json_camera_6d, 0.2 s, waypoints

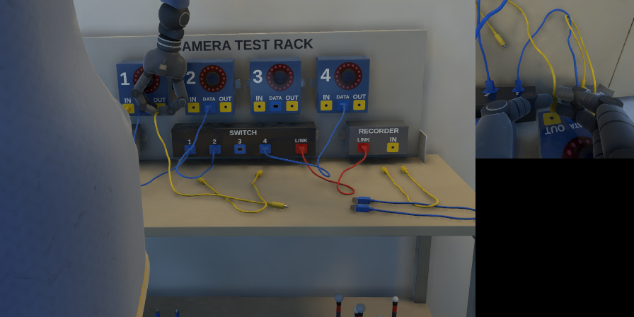R -217 -123 1485, -23 88 42, -97 -22 -6, 3, tips 0 -15 159, 15 10 160, -15 12 161. Camera 1294, -3 -95 -30
{"arm": {"position": [-0.217, -0.123, 1.485], "rotation": [-0.046, 0.422, -0.906, -0.973, -0.225, -0.055], "gripper": 0.003, "thumb": [0.000, -0.015, 0.159], "index": [0.015, 0.010, 0.160], "middle": [-0.015, 0.012, 0.161]}}

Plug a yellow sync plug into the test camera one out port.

{"arm": {"position": [-0.217, -0.126, 1.491], "rotation": [-0.059, 0.418, -0.907, -0.972, -0.231, -0.043], "gripper": 0.000, "thumb": [0.000, 0.003, 0.146], "index": [0.015, -0.004, 0.151], "middle": [-0.015, -0.005, 0.150]}}
